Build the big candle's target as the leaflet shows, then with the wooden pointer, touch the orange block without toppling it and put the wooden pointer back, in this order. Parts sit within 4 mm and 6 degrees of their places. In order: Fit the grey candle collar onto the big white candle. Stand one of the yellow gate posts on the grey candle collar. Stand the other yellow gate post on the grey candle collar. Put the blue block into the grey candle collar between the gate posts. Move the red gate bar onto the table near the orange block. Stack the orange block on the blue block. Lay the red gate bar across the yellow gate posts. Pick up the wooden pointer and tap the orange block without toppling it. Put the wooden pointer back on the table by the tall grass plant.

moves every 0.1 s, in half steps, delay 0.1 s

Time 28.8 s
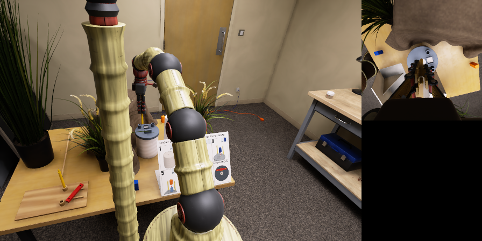C533 R454657512500600499497501600009e492559416

hold
hold
hold
R491502511
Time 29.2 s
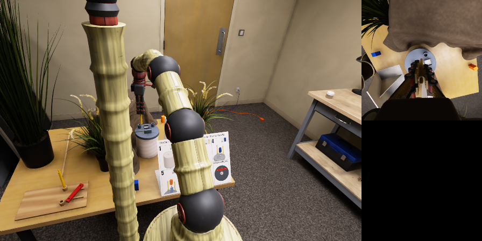C533 R453658514500600500496500600009e490562418

R482508523
R484516522
R493520512
R500514500
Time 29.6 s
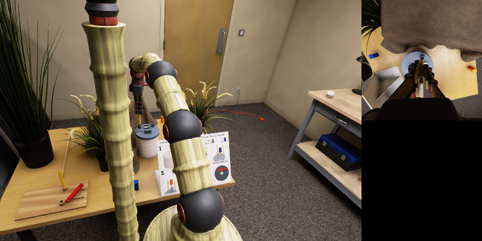C533 R449661518501600499496501600009e488567422

R502510494
R502512494
R503522499
R503530499
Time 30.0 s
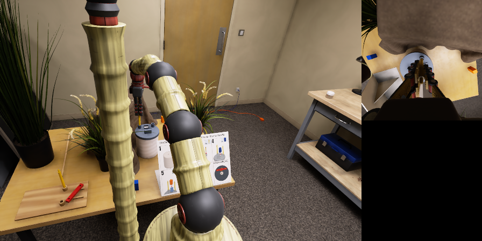C533 R449664518500600500496500600009e488568422

R503532497
R503512497
hold
hold
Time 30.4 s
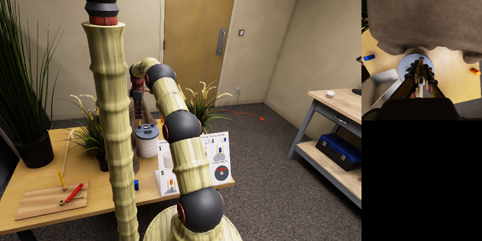C533 R449669518500600500496500600009e488570423

hold
R503498497
hold
hold
R503498497500500500519
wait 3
